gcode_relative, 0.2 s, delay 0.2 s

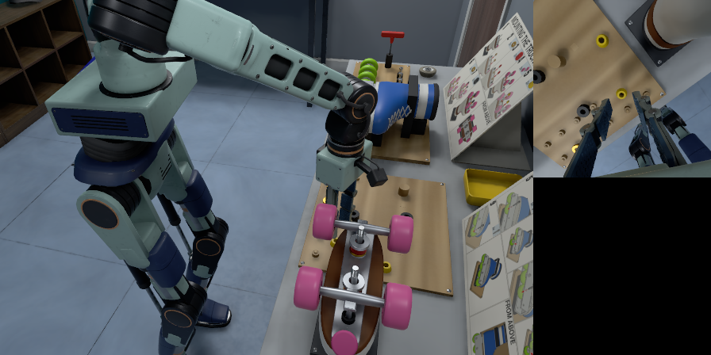R 470 -123 73, 0 0 -100, -51 -86 0, 40. Base. Camera 462 -741 684, -17 76 -63, 98 18 -4

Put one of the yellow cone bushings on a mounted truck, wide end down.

G91 G1 X0.0 Y0.1 Z-1.8
